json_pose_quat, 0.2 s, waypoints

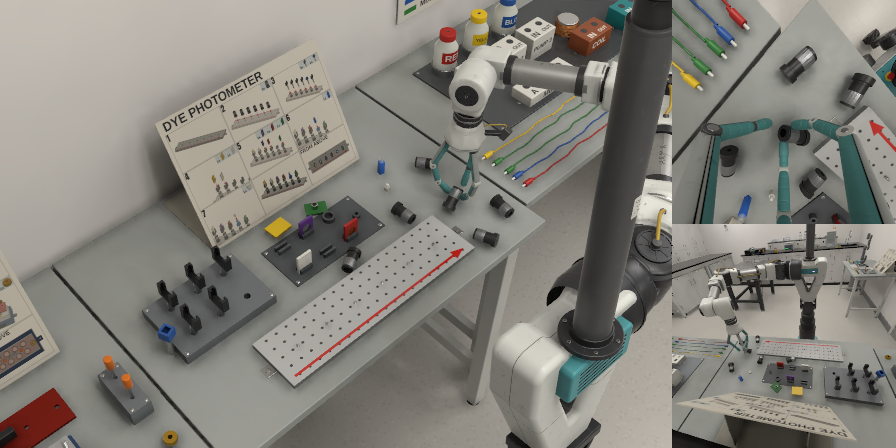R 551 -357 38, -1 0 -100, -26 97 0, 31, tips 0 -27 199, 17 9 199, -17 9 199. Base. Camera -278 705 1406, 51 -43 -75, -65 -76 0
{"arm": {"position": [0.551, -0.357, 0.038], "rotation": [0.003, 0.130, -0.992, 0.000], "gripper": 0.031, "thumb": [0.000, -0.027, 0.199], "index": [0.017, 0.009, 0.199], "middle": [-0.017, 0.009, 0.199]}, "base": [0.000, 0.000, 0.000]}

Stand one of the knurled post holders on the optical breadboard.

{"arm": {"position": [0.547, -0.343, 0.047], "rotation": [-0.007, 0.134, -0.988, 0.077], "gripper": 0.016, "index": [0.014, 0.009, 0.198], "middle": [-0.014, 0.009, 0.198]}}
